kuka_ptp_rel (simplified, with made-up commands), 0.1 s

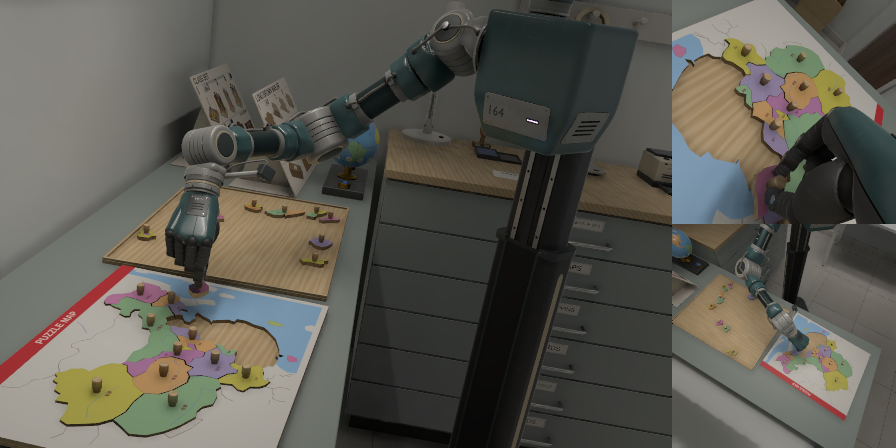R joints 28 40 -28 85 67 -65 -37, 562 -205 80, -2 -1 -100, 64 77 -2, 1, tips 15 35 124, 16 58 125, 7 45 65, -10 41 58, -21 41 53. Torso joints 777. Base. Camera 1080 677 564, -63 -70 -33, -76 63 14

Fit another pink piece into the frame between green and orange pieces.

PTP_REL {A1 2.32, A2 -1.74, A3 -1.31, A4 -2.96, A5 1.75, A6 -2.06, A7 -4.98}
GRIP(0.0)
